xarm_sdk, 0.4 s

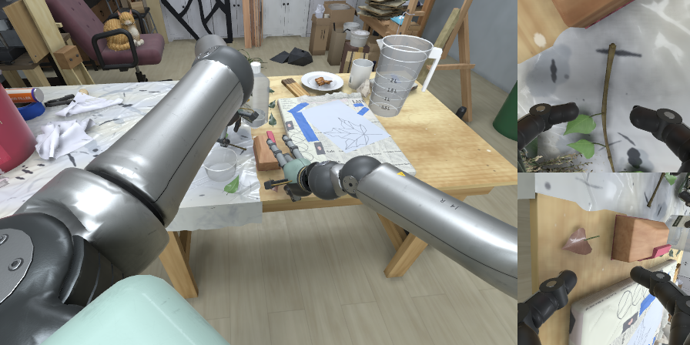R 581 339 61, 38 66 -65, 31 57 76, 51, tips 0 -35 145, 23 102 130, 0 33 146, -23 102 130. L 638 594 42, 15 9 -99, -95 -26 -16, 44, tips 0 32 129, 23 -102 129, 0 -29 131, -23 -102 130. Camera 120 55 595, 56 46 -70, 63 -77 0
right.set_servo_cartesian([581.1, 339.4, 61.3, 130.7, 0.5, 150.6])
right.set_gripper_position(344)
right.move_thumb(0.0, -35.5, 144.9)
right.move_index(23.0, 101.5, 129.7)
right.move_middle(0.0, 33.3, 146.5)
right.move_ring(-23.0, 101.5, 129.7)
left.set_servo_cartesian([637.6, 594.5, 42.3, -170.6, 2.5, -74.6])
left.set_gripper_position(294)
left.move_thumb(0.0, 32.1, 129.4)
left.move_index(23.0, -101.7, 129.5)
left.move_middle(0.0, -29.2, 130.9)
left.move_ring(-23.0, -101.6, 129.7)

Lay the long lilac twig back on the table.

right.set_servo_cartesian([564.5, 309.1, 116.4, 123.3, 0.3, 141.0])
right.set_gripper_position(360)
right.move_thumb(0.0, -36.5, 144.9)
right.move_index(23.0, 102.0, 129.6)
right.move_middle(0.0, 34.7, 146.5)
right.move_ring(-23.0, 102.0, 129.6)
left.set_servo_cartesian([613.8, 588.0, 110.6, -170.7, 2.5, -74.5])
left.set_gripper_position(307)
left.move_thumb(0.0, 32.4, 129.4)
left.move_index(23.0, -102.4, 129.2)
left.move_middle(0.0, -30.4, 131.1)
left.move_ring(-23.0, -102.4, 129.3)
